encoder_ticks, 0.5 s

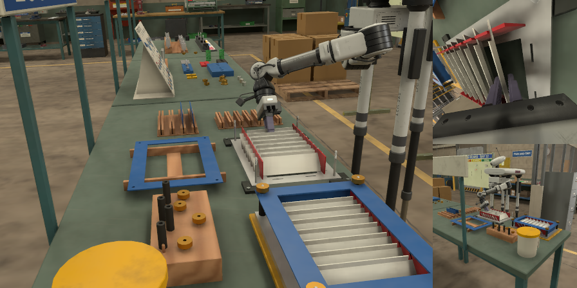R joints -78 107 103 114 108 92 -37, 653 304 39, 0 58 -81, 0 -81 -58, 15. Torso joints 687. Base. Camera 960 1506 488, -10 -93 -36, -99 12 -3
1162,3267,3222,3350,3281,3096,1624,15,687,0,0,2048

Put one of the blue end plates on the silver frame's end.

1179,3300,3152,3360,3210,3156,1608,15,688,0,0,2048
